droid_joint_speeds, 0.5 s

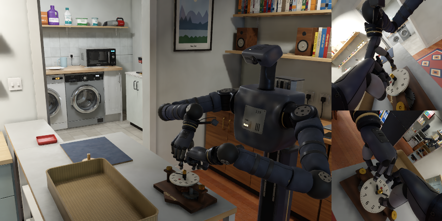R joints 78 27 -73 112 53 -84 55, 513 -3 143, 0 0 -100, 90 43 0, 29, tips 15 16 125, 15 77 126, 6 43 74, -10 40 66, -22 39 59. L joints 55 41 -50 100 109 -59 -46, 506 47 143, 2 -45 -89, -6 89 -45, 0, tips 21 -44 80, 17 -48 124, 6 -44 74, -10 -40 66, -22 -38 60. Torso joints 635. Base. Camera 1219 914 666, -54 -81 -25, -83 55 1

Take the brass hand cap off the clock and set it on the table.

[-0.04, 0.01, -0.02, 0.01, -0.05, 0.03, 0.01, 0.81, 0.000, 0.016, 0.000, 0.000, -0.018, 0.000, 0.000, 0.000, 0.000, 0.000, 0.000, 0.000, 0.000, 0.000, 0.000, -0.06, -0.01, -0.01, -0.01, -0.02, 0.02, -0.06, 1.00, 0.000, 0.000, 0.000, 0.000, 0.000, 0.000, 0.000, 0.000, 0.000, 0.000, 0.000, 0.000, 0.000, 0.000, 0.000, 0.000, 0.000, 0.000, 0.000]
